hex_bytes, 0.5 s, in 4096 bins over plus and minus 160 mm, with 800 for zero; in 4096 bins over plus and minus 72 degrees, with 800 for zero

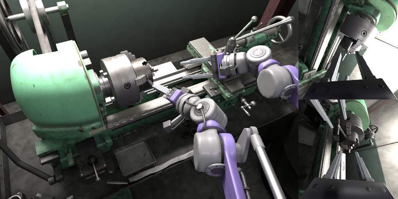R 139 562 570, -85 45 27, -19 -75 64, 39. L 51 573 480, -43 50 75, -66 -74 12, 46. Camera 992, 1 79 61, 100 -2 0

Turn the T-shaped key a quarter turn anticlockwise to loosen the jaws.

654853BB57D876572D9327F07F0963778746972791
